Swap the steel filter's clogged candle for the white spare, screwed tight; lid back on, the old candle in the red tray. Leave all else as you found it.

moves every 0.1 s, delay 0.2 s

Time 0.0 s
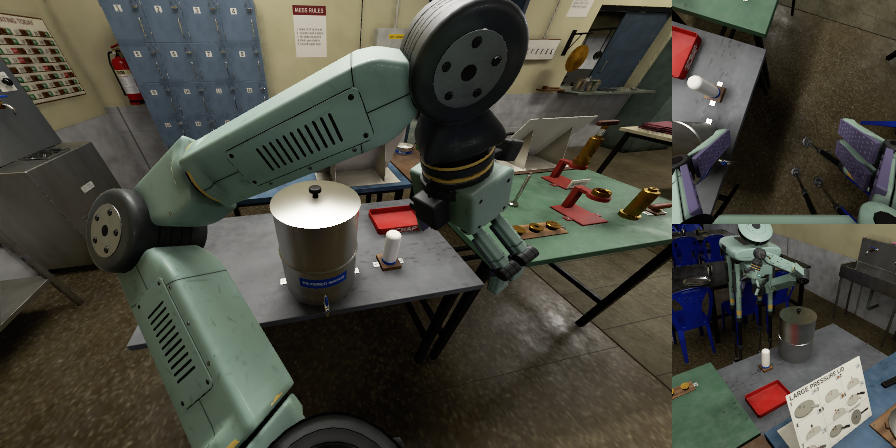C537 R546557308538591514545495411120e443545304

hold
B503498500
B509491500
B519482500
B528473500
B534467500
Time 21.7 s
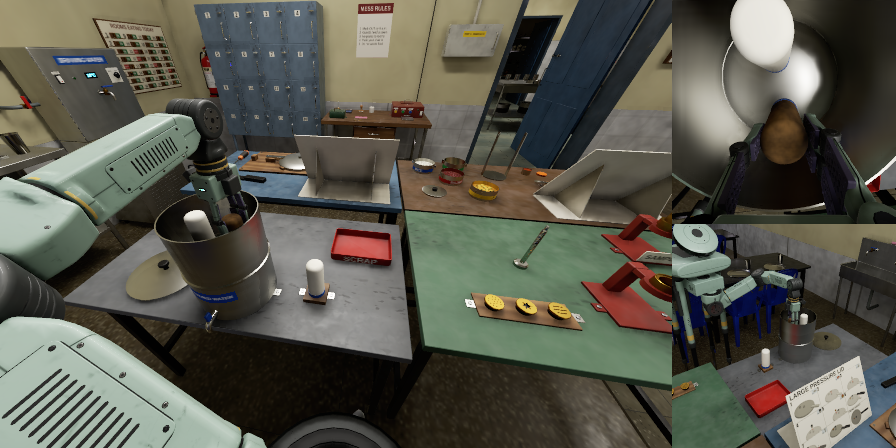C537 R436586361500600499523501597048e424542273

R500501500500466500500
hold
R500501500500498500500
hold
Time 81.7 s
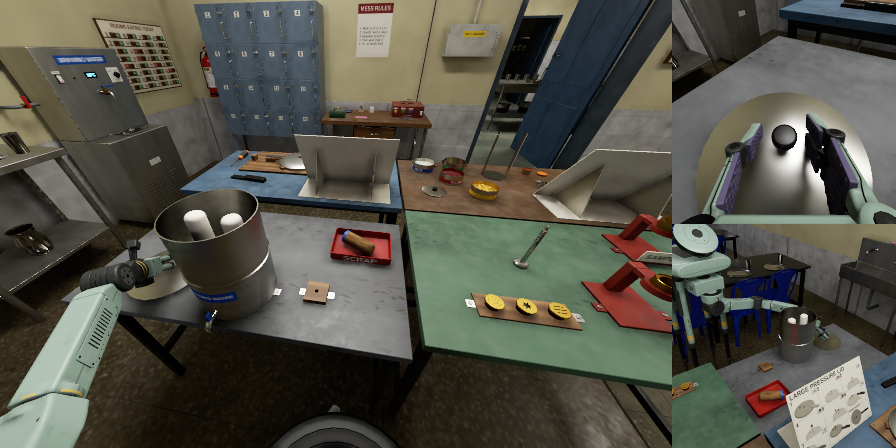C537 R356639377473558577594500534054e413602249

R500500500
hold
hold
hold
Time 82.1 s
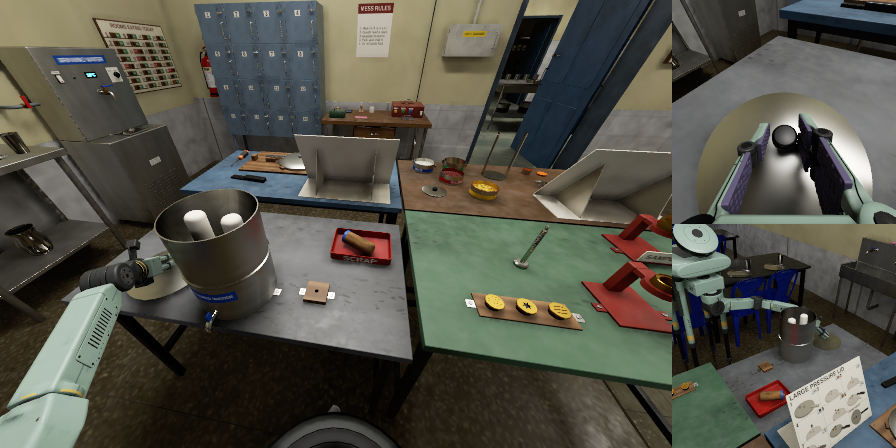C537 R355639377473558577594500534031e413602249

hold
hold
hold
R500491500
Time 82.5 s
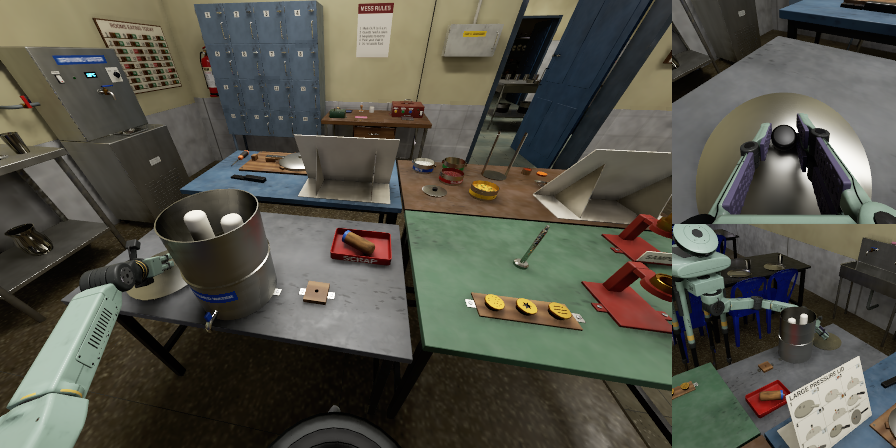C537 R355639377473558577594500534031e413602249

R500479500
R500462500
R500453500
R500447500
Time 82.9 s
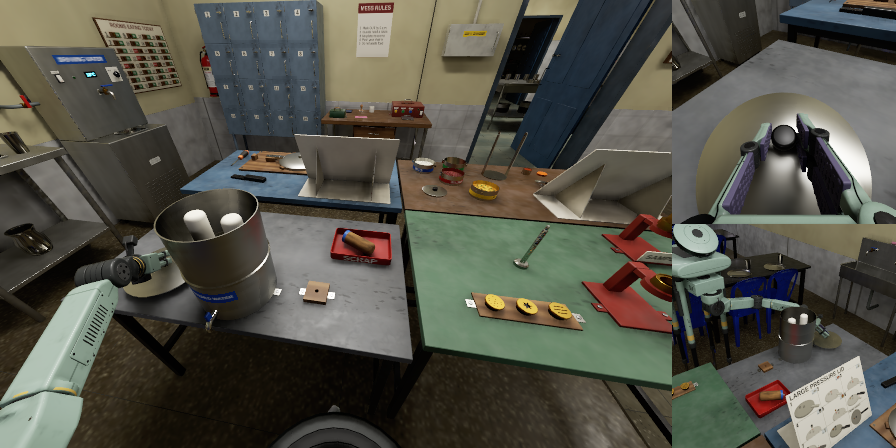C537 R356633377473558577594500534030e413600249

R500445501
R500444500
R500444500
R500446500
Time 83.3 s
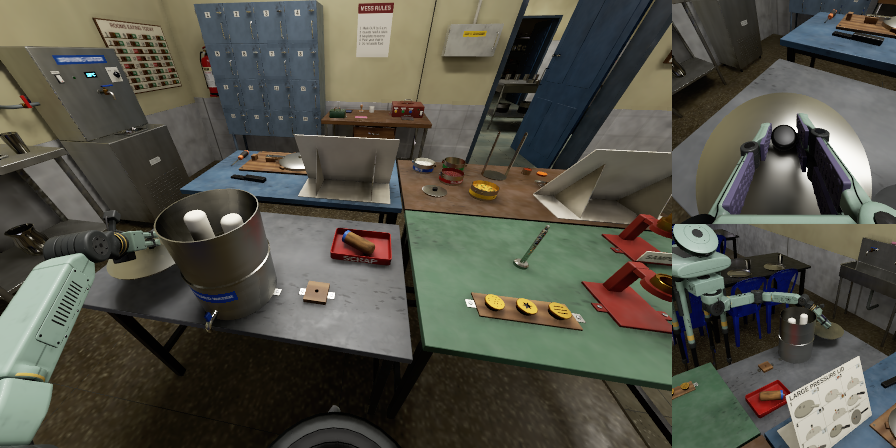C537 R355611377473558576594500534030e411590249

R500445500
R500446500
R499444500
R500446500
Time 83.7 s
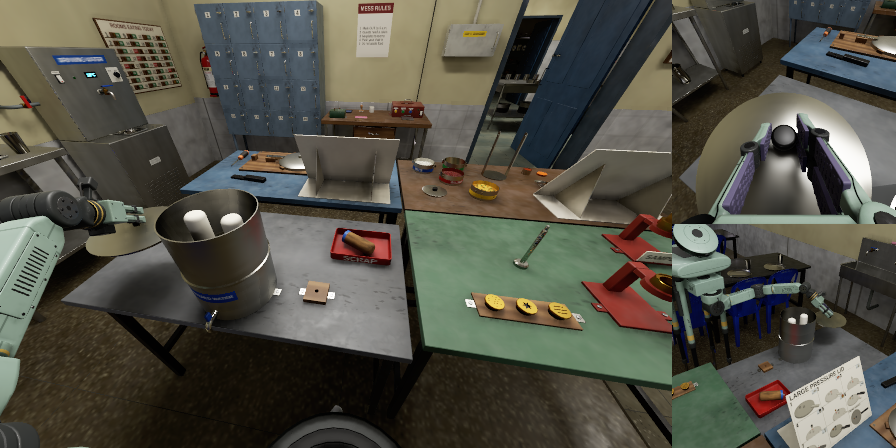C537 R355589377473558577594500534030e411578251

R502446500
R510447498501499500500
R520453495500498500500
R534466492500497500500
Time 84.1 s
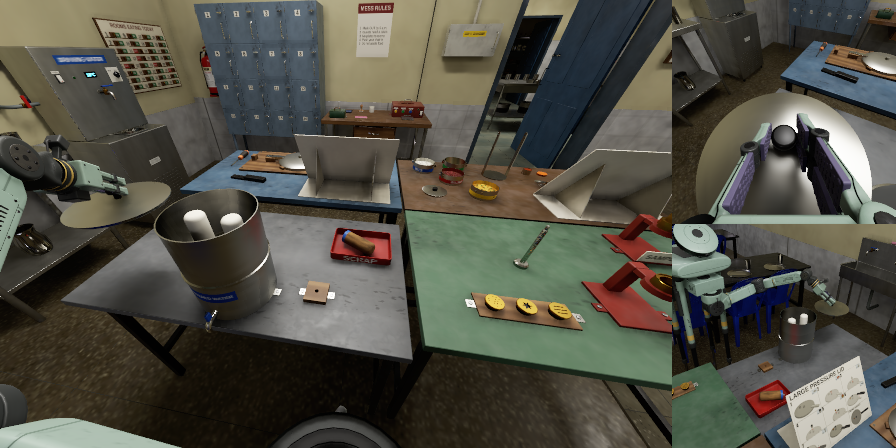C537 R356566377473558577594500534030e413566256

R545482489500496500500
R550494488500495500500
R552499488499495500500
R553500488499495499500
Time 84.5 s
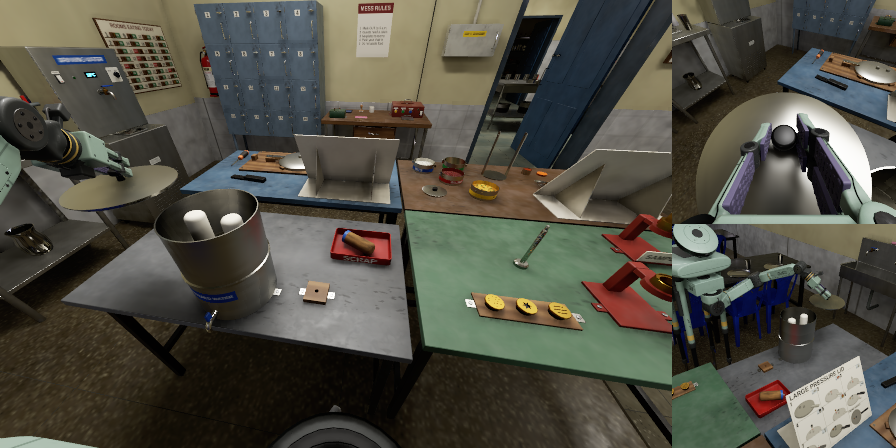C537 R371554374468558575592500539030e414556250

R553501488500495499500
R553500488500495499500e503493487
R553500487500495500500e502496492
R552500488500495500500e501498498
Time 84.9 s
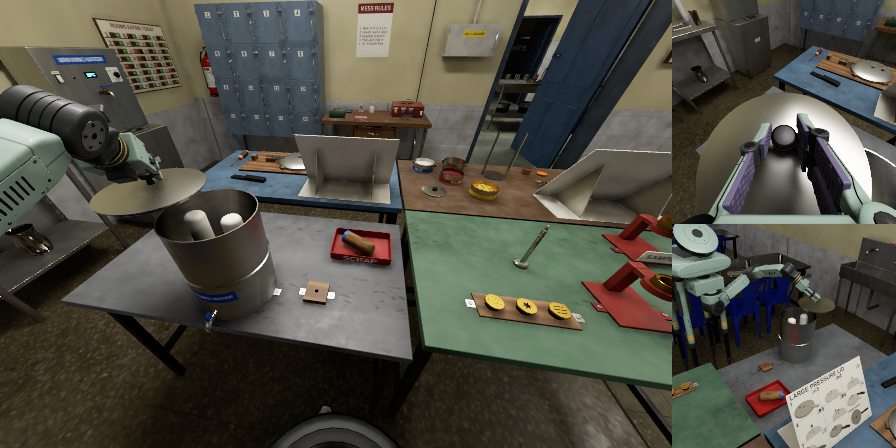C537 R393554369463558572589500546030e417549240

R551501488500495500500e500500503
R548505489500496500500
R540512491500496500500e498503506
R525516494e494514509
